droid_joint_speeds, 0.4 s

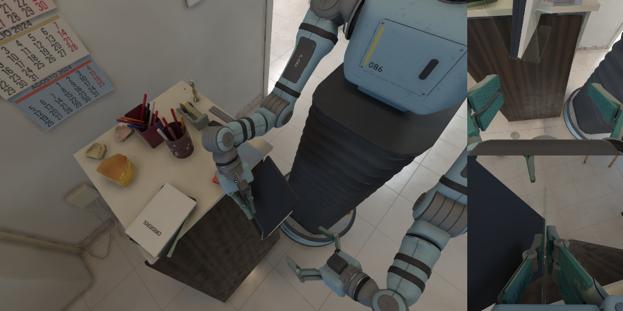R joints 37 -1 82 33 -106 121, 495 -83 1036, 14 54 -83, 95 -30 -3, 4. L joints 34 8 54 62 -97 -97, 446 86 964, -7 -82 -56, -100 9 0, 120. Torso joints 488. Camera 624 60 1661, -31 -41 -86, -71 70 -8

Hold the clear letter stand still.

[-0.06, -0.19, -0.38, -0.15, 0.16, -0.56, 1.00, 0.00, 0.00, 0.00, 0.00, 0.00, 0.00, 0.00, 0.000]
